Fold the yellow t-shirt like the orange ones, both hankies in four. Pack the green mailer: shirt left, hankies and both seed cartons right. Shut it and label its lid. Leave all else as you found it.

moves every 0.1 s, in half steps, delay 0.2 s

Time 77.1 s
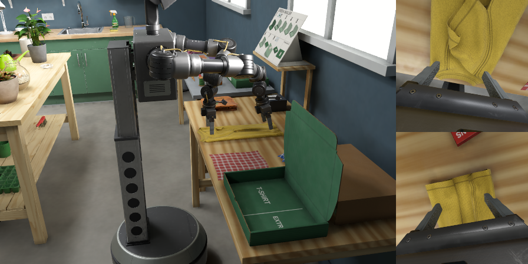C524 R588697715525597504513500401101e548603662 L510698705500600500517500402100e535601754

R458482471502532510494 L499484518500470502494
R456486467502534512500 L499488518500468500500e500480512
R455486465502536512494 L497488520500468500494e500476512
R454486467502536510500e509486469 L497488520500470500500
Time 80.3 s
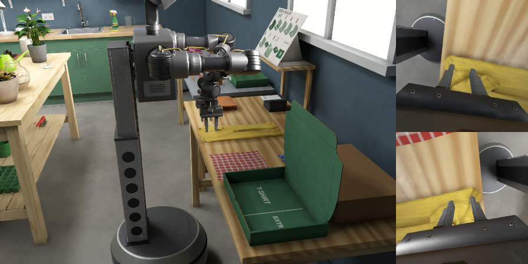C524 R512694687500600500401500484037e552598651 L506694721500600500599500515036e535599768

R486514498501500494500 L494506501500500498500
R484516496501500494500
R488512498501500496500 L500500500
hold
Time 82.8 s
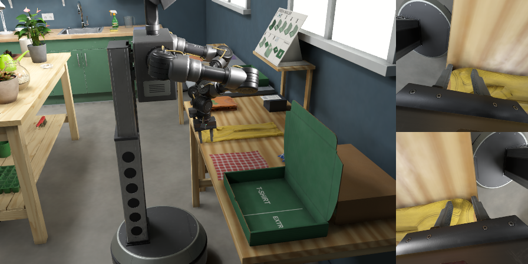C524 R505708685507599515402510485044e550617647 L499708722511599487598491515044e531619774

R504502501500500500490 L504502501500500498490
R506502501 L508502501
R508500501500500500490 L510502502500500500490
R510500502500500500490 L510502502500500500490
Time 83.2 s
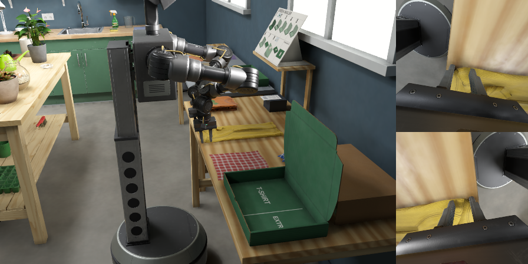C524 R505708685507599515402509485035e550617646 L499708722511599487598491515035e531619774

R506500503500500500497 L508500501500500500496
R504500501 L508500501
R506500501500500500490 L506500501500500498490
R506500501 L506500501
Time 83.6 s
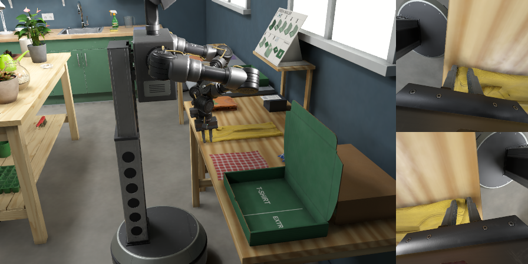C524 R507708685507599515402509485022e550617645 L501708722511599487598491515021e530619775

R506500501500500500497 L506500501500500500495
R506500501 L506500501
R506500501500500500496 L506500501500500500497
R506500501 L506500501
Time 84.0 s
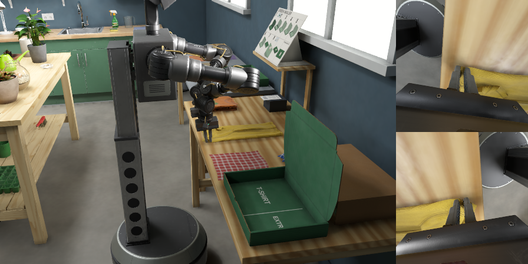C524 R508708685507599515402509485011e551616644 L502708722511599487598490515010e530618776

R506500501 L504500501500500500495
R506500501 L504502501
R506500501 L506502501
hold
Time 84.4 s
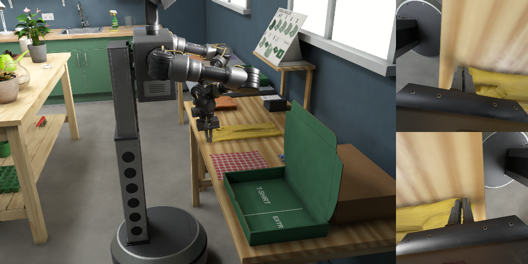C524 R509708686507599515402509485006e551616643 L503708722512599487598490515004e530618777

L502500500
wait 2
R504494501 L504494501
R508486501 L508486501500500502500
R512478502500500502500 L512478502499500504500
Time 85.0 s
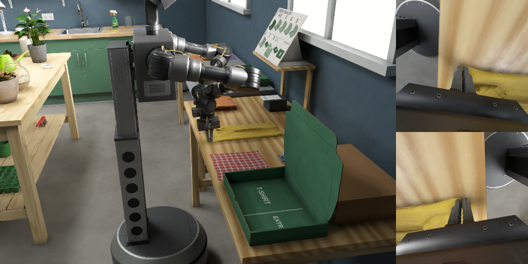C524 R510708686507599515402509485006e551615642 L504708722511599487598490515004e530617778

R514472502499500506500 L516472502499500504500e506462511
R522464503499500506500 L522464503499500504500
R528458504499500506500e509448481 L528458504499500506500
R534456505 L532458505
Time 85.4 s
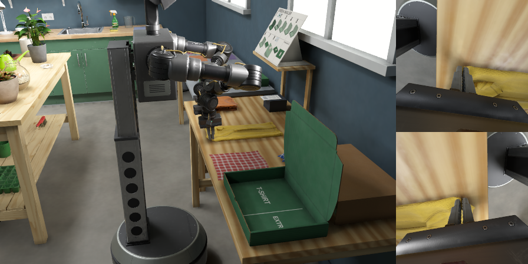C524 R512703686505599515401507485006e553609639 L507703723509599487599493515004e531610780

R535458507500500502500 L536460505499500504500
R538462506500500502500 L538462506
R540462506500500502500 L540460506
R540462506500500502500 L540462506500500502500
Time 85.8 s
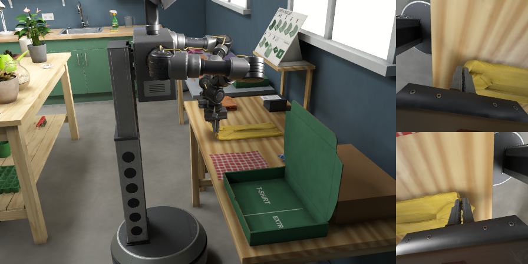C524 R519694687502599514401505485006e554599635 L514694724506599486599496515004e531601785

R540462506500500502500 L540462506
R538462506 L539462508500500502500
R540462506500500502500 L539462508500500502500
R540462506 L540462506
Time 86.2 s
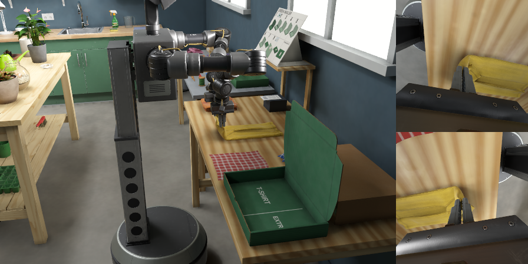C524 R526687688501599514401503485006e555593632 L521687725505599486599497515004e530595789

R540462506500500502500 L540462504500500502500
R540462506500500502500 L540462506
R540464506499500504500 L539464508500500502500
R542464506e497466493 L542466506500500502500e493466507
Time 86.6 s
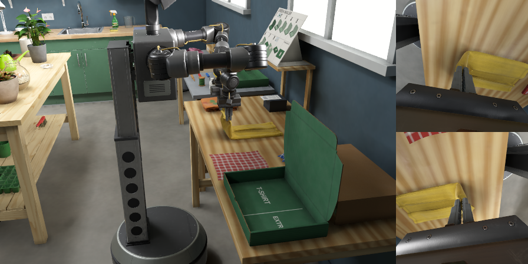C524 R536678690499599514401502485006e554585627 L530679726503599486599499515004e528586793

R542468506 L544468507
R544470507 L544468507
R544470507 L544470507
R540474506 L540474506
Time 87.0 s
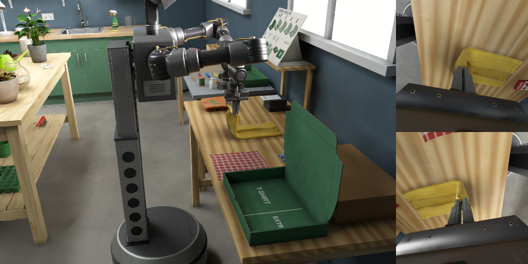C524 R544671691498599514401500485006e554579626 L539671728502599486599500515004e527580794

R534480505 L534480505
R526484504 L526484504
R518488503 L518490503
R508494501 L508494501
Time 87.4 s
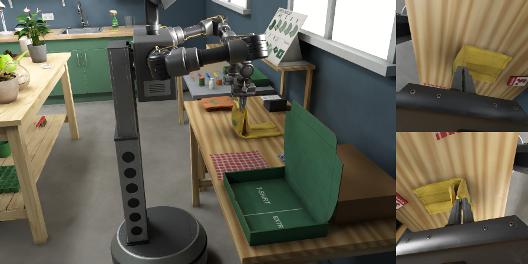C524 R552666692498599514401500485006e553576626 L546666729502599486599500515004e527577793

hold
hold
hold
R500500500
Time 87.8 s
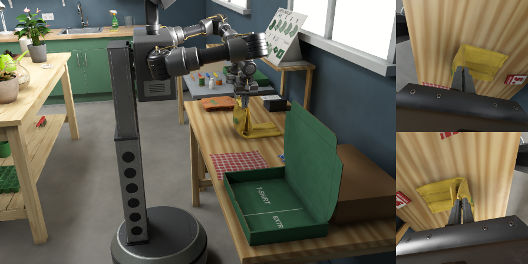C524 R554665692498599514401500485006e553576626 L548665729502599486599500515004e527577793

hold
hold
hold
hold
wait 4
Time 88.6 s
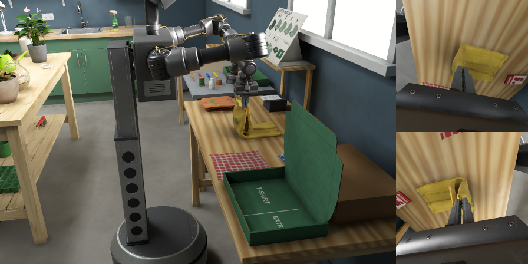C524 R554665693498599514401500485006e553576626 L548665729502599486599500515004e527577793

hold
hold
hold
hold
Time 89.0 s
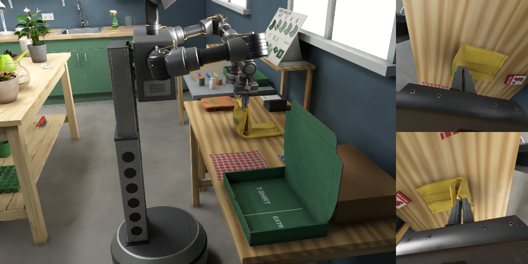C524 R554665693498599514401500485006e553576626 L548665729502599486599500515004e527577793

hold
hold
hold
hold
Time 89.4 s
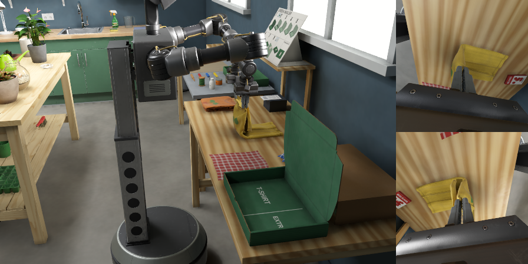C524 R554665693498599514401500485006e553576626 L548665729502599486599500515004e527577793

hold
hold
hold
hold
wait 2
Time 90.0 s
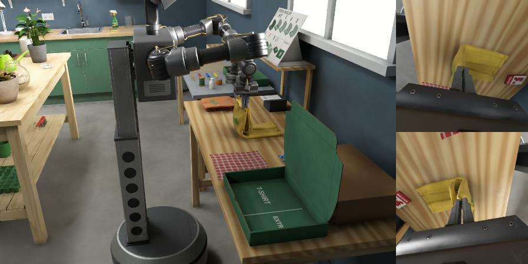C524 R554665693498599514401500485006e553576626 L548665729502599486599500515004e527577793

hold
hold
hold
hold
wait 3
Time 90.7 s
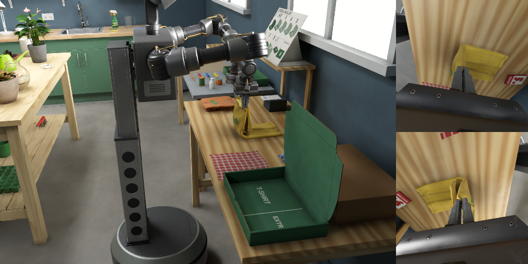C524 R554665693498599514401500485006e553576626 L548665729502599486599500515004e527577793

hold
R506502501 L506504501
R512506502 L514506502
R520512503 L520512503
R528516504500500498500 L526516504500500498500
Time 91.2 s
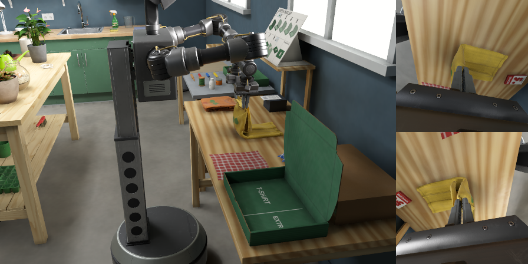C524 R555666693498599514401500485006e553576626 L549666729502599486599500515004e527577793

R534520505 L533520507
R540524506501500496500 L539522508501500496500
R542526506 L544524507
R544524507 L544526507
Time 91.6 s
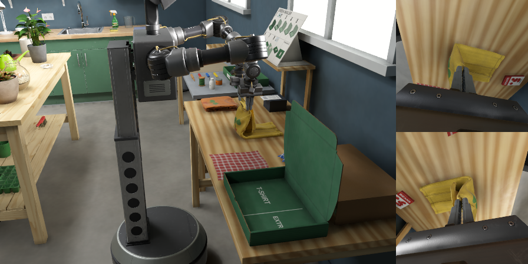C524 R562670694499599514401501484006e554579628 L556670731503599486599499515004e528580792

R542526506500500498500e501512518 L542526506501500496500e506510485
R540528506501500496500 L540528506
R540528506 L540528506501500496500
R540528506501502496500 L537530508
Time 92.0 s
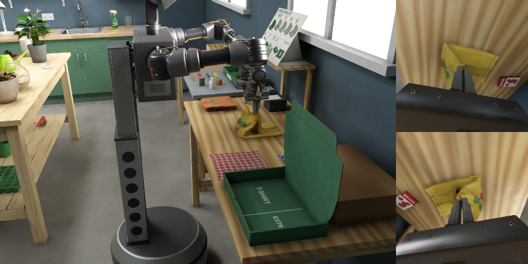C524 R570676695500599514401503484006e554582631 L565676732505599486599497515004e530583788

R538532506501500496500 L538532506501500496500
R536534503501500496500 L538532506
R536532503501500496500 L536534505501500496500
R536534505501500496500 L534534505501500496500
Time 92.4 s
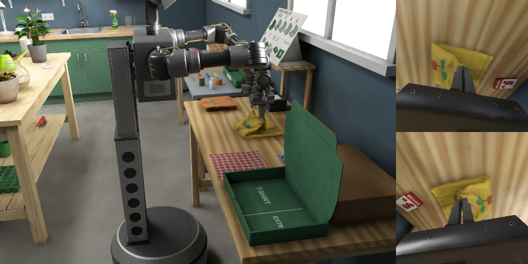C524 R578682696503599514401505485006e554588635 L573682733507599487599495515004e531588785

R536534505501500496500 L534534505501500494500
R536534505501500496500 L536534505
R534534505501500496500 L536534505501500496500
R534536505501500496500 L534536505501500496500
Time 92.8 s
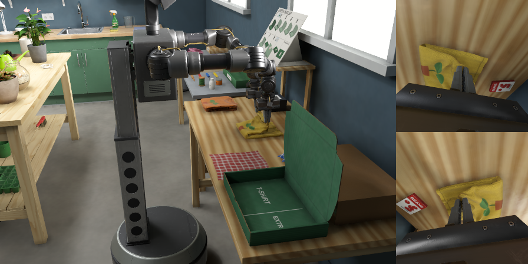C524 R586689697505599515401507484006e554593639 L580689734509599487599493515004e533594781

R532538505501500496500 L532536505501500496500
R530536505501500496500 L530538505
R528532504 L525532506501500496500
R522528503 L522528503
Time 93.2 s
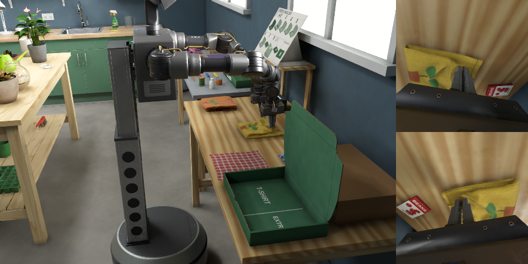C524 R592697698507599515402509484006e553600645 L587697735511599487598491515004e534600775

R516520502500502498500 L516520502
R510514501 L510514501
R506508499498500498500 L506506501
hold
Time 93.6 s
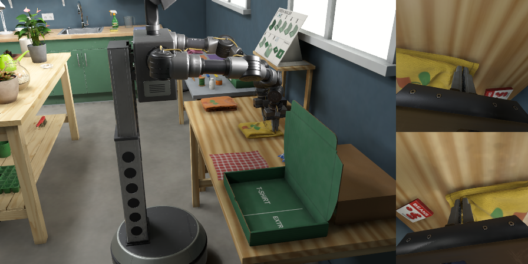C524 R596702699507599515402510485006e552604648 L590702736512598487598490515004e534604772

hold
hold
hold
hold
hold
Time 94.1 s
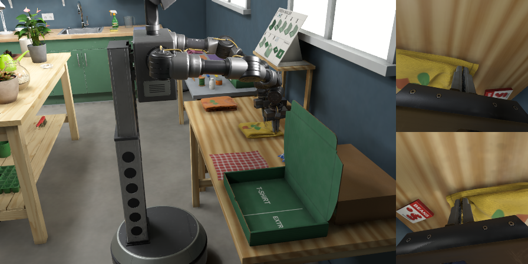C524 R596702699508599515402510485006e552605649 L590702736512598487598490515004e534605771

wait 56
R506506501500500498500 L506506501500500498500
R510510502501500496503 L512512502501500496510
R510510502 L512510502501500496505
R508506501500500498511 L508506501500500498513
hold
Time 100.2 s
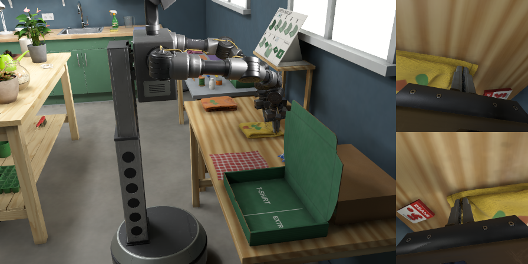C524 R598703699510598515402512485006e552606650 L592704736514598487598488515004e534606771

R502500500500500500509 L502500500500500500513
R502500500
R502500500
L500500500
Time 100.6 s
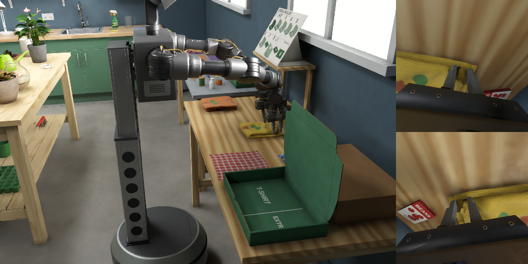C524 R599704699510598515402512485026e551607651 L593704736514598487598488515026e534607770

hold
hold
R510498501501500494500 L510498501501500496500
R522496503502500490500 L522496503502500490500
R530488504502500488500 L530488504504500488500
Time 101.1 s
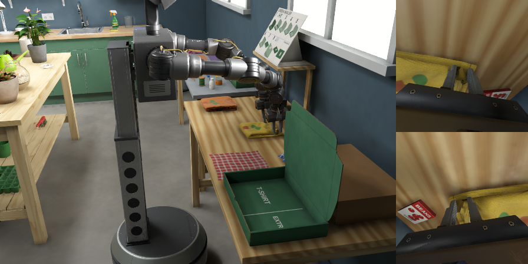C524 R600704699511598515402513485026e551607651 L594704736515598488598487515026e534607769

R530476505502500488500 L529476506502498488500
R520456501 L519456505501498492500
R505442495e509450479 L503442505501500496500e501450520
R486440484498496502500 L479440505502506502500
